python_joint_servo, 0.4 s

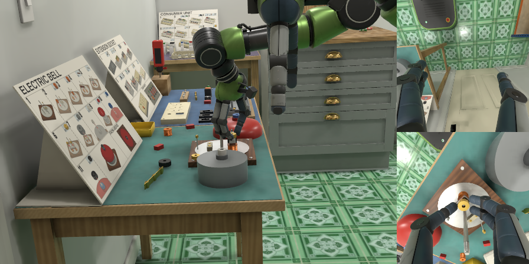R joints -5 10 74 -28 -113 -47, 471 -237 890, 0 0 -100, 68 73 1, 21, tips 0 -18 143, 12 20 145, -12 20 146. L joints 0 -4 129 -43 -110 -120, 411 290 1115, 0 0 -100, 17 98 0, 126, tips 0 75 145, 12 -74 147, -12 -74 147. Torso joints 809. Base. Camera 489 917 1255, 6 -95 -30, -100 -4 -6
right.servo_j([-0.080, 0.171, 1.296, -0.484, -1.970, -0.812])
right.gripper.move(0.021)
right.move_thumb(0.000, -0.018, 0.143)
right.move_index(0.012, 0.020, 0.145)
right.move_middle(-0.012, 0.020, 0.146)
left.servo_j([-0.005, -0.067, 2.243, -0.745, -1.921, -2.098])
left.gripper.move(0.126)
left.move_thumb(0.000, 0.075, 0.145)
left.move_index(0.012, -0.074, 0.147)
left.move_middle(-0.012, -0.074, 0.147)
torso.move(0.809)
base.move(0.000, 0.000, 0.000)

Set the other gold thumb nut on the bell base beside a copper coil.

right.servo_j([-0.082, 0.176, 1.288, -0.487, -1.973, -0.809])
right.gripper.move(0.033)
right.move_thumb(0.000, -0.026, 0.146)
right.move_index(0.012, 0.024, 0.147)
right.move_middle(-0.012, 0.024, 0.148)
